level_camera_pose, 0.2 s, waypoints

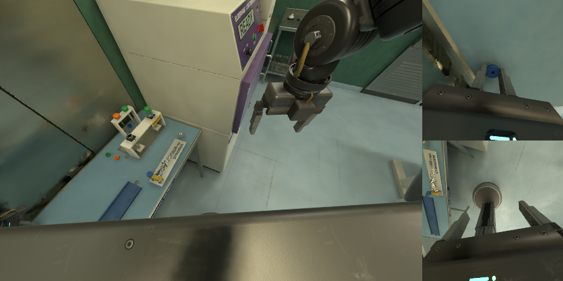R 168 286 229, 0 100 0, 100 0 6, 110. L -783 726 15, 0 100 0, 54 0 -84, 28. Camera 1623, 0 83 55, 100 0 0
R542572307500600500600500506110 L304682254500600500554500416028

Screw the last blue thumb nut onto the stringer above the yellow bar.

R542572307500600500600500505110 L307673255500600500555500416001
